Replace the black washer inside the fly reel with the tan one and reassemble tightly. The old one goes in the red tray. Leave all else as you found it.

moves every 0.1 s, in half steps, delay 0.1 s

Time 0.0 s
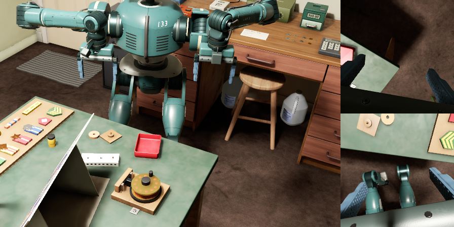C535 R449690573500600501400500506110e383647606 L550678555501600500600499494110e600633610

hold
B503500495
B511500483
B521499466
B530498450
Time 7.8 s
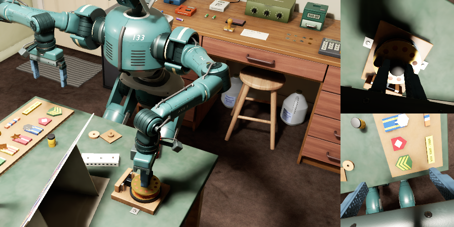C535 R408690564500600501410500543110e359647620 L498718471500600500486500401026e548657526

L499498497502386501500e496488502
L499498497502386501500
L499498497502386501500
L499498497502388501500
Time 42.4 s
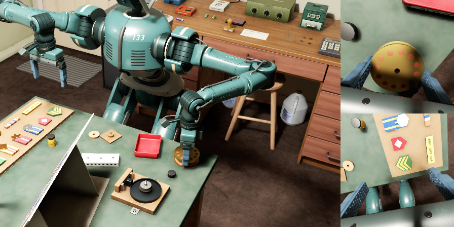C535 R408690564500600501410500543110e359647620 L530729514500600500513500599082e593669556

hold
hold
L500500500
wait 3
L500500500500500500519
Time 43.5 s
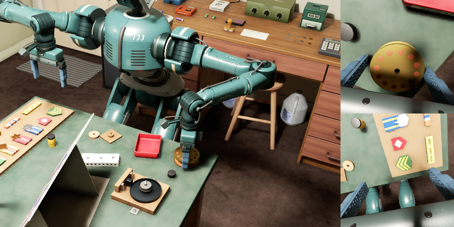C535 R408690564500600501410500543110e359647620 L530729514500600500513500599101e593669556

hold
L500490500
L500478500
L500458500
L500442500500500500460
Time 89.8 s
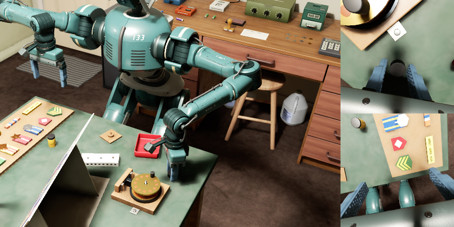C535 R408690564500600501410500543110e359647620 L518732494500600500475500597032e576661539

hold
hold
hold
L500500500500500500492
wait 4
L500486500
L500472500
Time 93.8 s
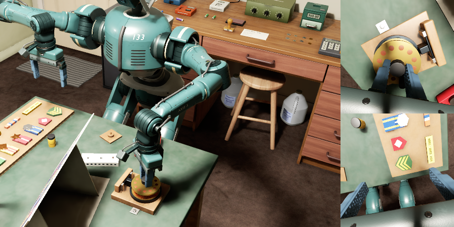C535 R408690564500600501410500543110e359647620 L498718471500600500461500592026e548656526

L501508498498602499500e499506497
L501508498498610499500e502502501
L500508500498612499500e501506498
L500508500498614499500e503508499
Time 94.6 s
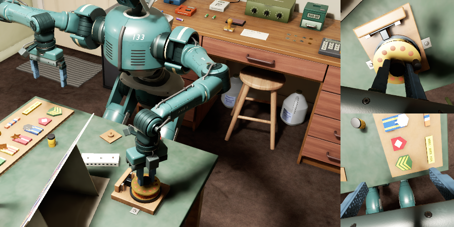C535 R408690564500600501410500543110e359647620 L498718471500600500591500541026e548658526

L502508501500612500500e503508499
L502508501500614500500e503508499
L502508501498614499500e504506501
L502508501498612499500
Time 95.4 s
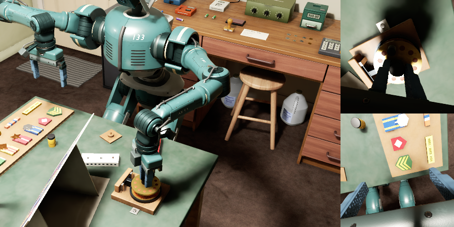C535 R408690564500600501410500543110e359647620 L497718471499600500545501411026e549661526

L503508499498612499500e501506498
L503508499498612499500e503508499
L503508499498612499500e501508498
L503508499498612499500e502504501
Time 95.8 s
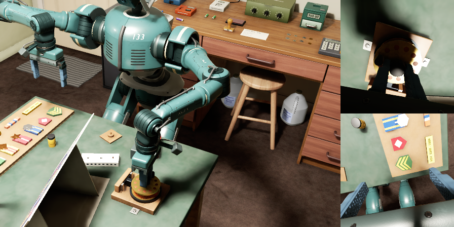C535 R408690564500600501410500543110e359647620 L497718471500600501456500410026e549661526

L503508499498614499500e503502502
L503508499498614499500
L503508499497612501500
L503508499497612501500
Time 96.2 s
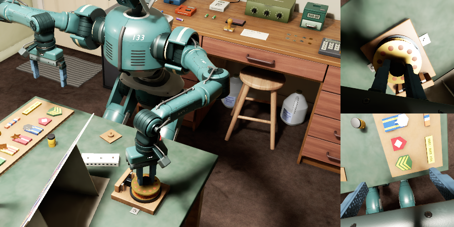C535 R408690564500600501410500543110e359647620 L497718471500600500405500470026e549662526

L503508499500610500500e501506498
L503508499500594500500
L503508499500574500500
L503508499500544500500
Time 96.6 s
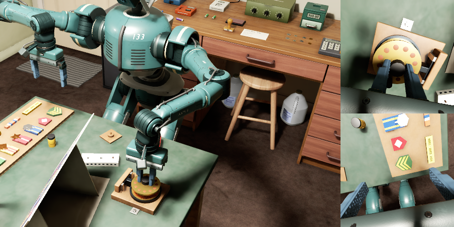C535 R408690564500600501410500543110e359647619 L498718471500600500409500541026e549663525

hold
hold
hold
L500500500
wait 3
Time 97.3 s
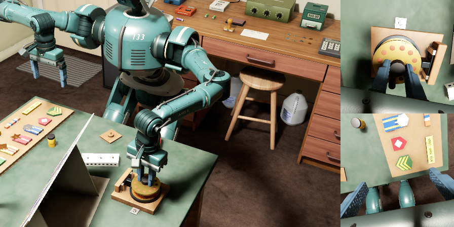C535 R408690564500600501410500543110e358647620 L498718471499600500415499552026e550664525

L500500500500500500510
L500500500500500500508
hold
hold
L501494498500494500500
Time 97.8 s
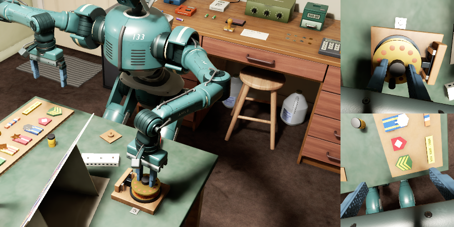C535 R408690564500600501410500543110e359647620 L498718471499600500415499552034e550664525

L501476498500480500500
L500466500500458500500
L500476500501426498500
L500492500501404498500e496494499
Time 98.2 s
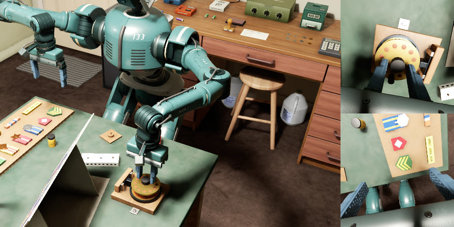C535 R408690564500600501410500543110e358647620 L498714471499600500408500538034e549662526

L500500500500394500500e500494500
L500500500500392500500
L500502500502392501500
L500502500502394501500e501492503
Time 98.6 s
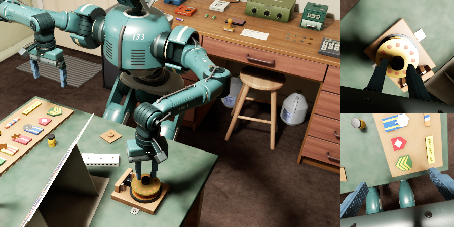C535 R408690564500600501410500543110e358647619 L498713471500600500403500475034e549661526

L500500500500394500500
L500498500500392500500
L500500500502392501500
L500502500503392499500e497496501
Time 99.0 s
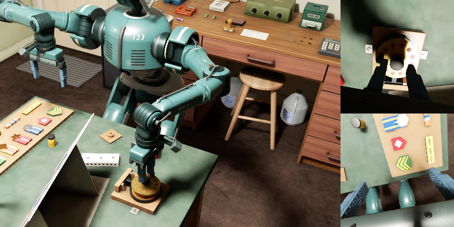C535 R408690564500600501410500543110e359647620 L498713471500600500458500409034e549660526

L500500500503392499500
L500500500500392500500
L500500500500392500500e500496500
L500500500500394500500
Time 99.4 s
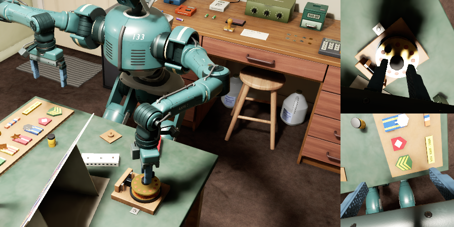C535 R408690564500600501410500543110e359647619 L498713471500600500535500406034e549660526

L500500500500394500500
L500502500502392501500e501492503
L500500500502392501500
L500498500500392500500
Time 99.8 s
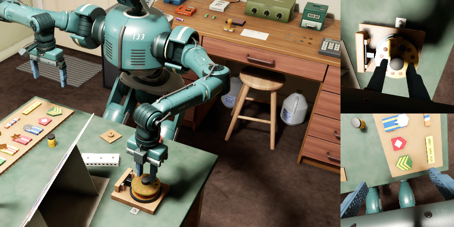C535 R408691564500600501410500543110e358647620 L498714471500600500591500459034e549659526

L500500500500392500500
L500500500502392501500e501492503
L500500500502394501500
L500500500500394500500
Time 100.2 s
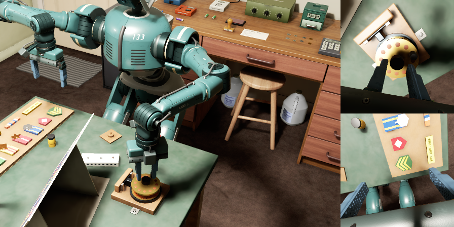C535 R408690564500600501410500543110e359647620 L498714471500600500593500536034e549658526

L500500500500392500500
L500500500502392501500e499492502
L500500500502392501500
L500498500500392500500
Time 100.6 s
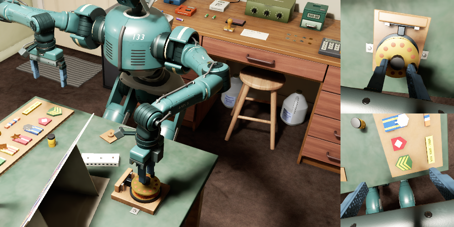C535 R408690564500600501410500543110e359647620 L498714471500600500550500587034e548657526

L500500500500392500500
L500506500500404500500e501492503
L500524500500430500500
L500532500500458500500
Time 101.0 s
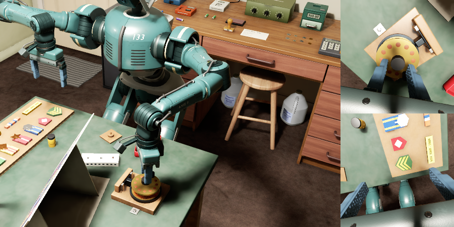C535 R408690564500600501410500543110e359647620 L498714471500600500467500594034e548656526

L500522500502480501500
L500506500
L500500500500500500500
L500500500500502500485
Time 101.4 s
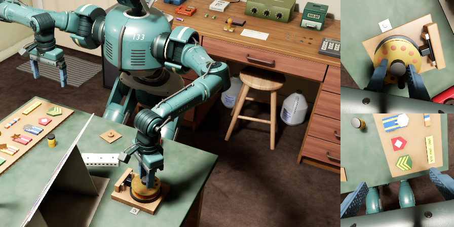C535 R408690564500600501410500543110e359647619 L498718471500600500449500586034e548657526

hold
L500500500500500500500
hold
L501500498498510499500
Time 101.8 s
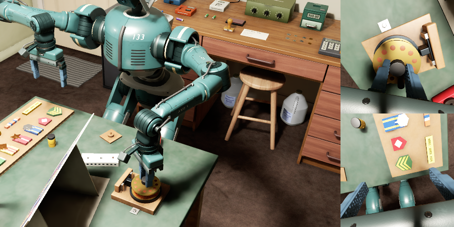C535 R408690564500600501410500543110e359647620 L498718471500600501449499586026e548657526

L501500498498536499500
L501500498498564499490
L501500498498588499500
L501500498498604499500e500500500
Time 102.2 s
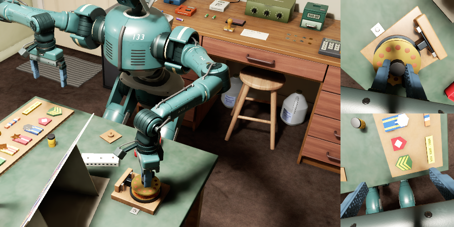C535 R408690564500600501410500543110e359647620 L498718471500600501480499598026e548658526

L501500498497610501500
L501500498497610501500
L501500498497612501500
L501500498497612501500e503504499
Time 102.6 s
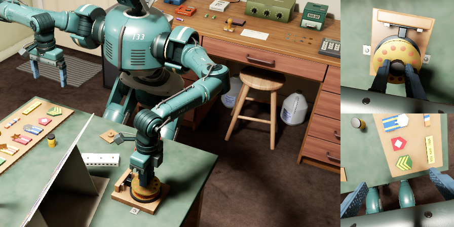C535 R408690564500600501410500543110e358647620 L498718471500600501556499583026e548659526

L501500498497612501500
L501500498497612501500
L501500498497612501500e503502499
L501500498497610501500
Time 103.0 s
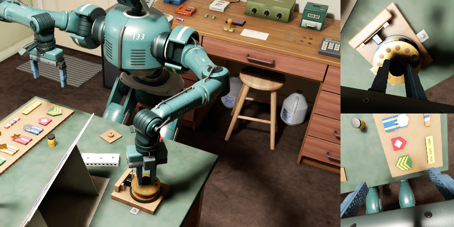C535 R408690564500600501410500543110e358647620 L498718471500600501599500515026e549660526

L501500498499610502500
L501500498500612500500e500504500
L501500498500612500500
L501502498499612502500e502500501
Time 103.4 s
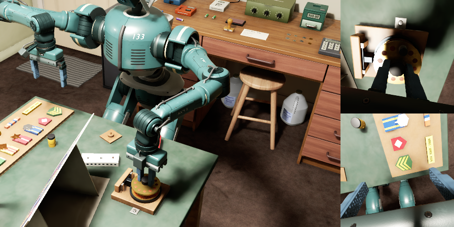C535 R408690564500600501410500543110e358647620 L497718471500600500579500439026e549661526

L501502498497612501500
L503502499498612499500
L501502498498610499500
L501502498498610499500e500502500
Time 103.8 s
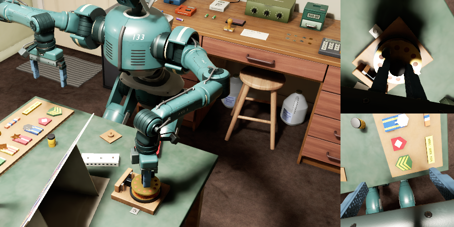C535 R408690564500600501410500543110e359647620 L497718471500600501509501400026e549662526

L501502498497612501500
L501502498497612501500
L501502498497612501500e505498503
L501502498497612501500
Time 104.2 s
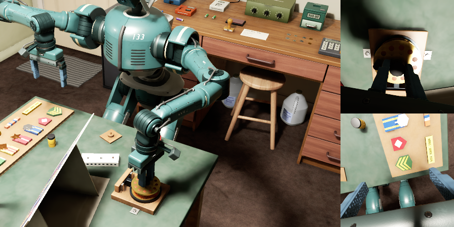C535 R408690564500600501410500543110e358647620 L497718471500600501434501425026e549663525

L501502498497612501500
L501502498497612501500
L501502498497612501500e503502499
L501502498497604501500
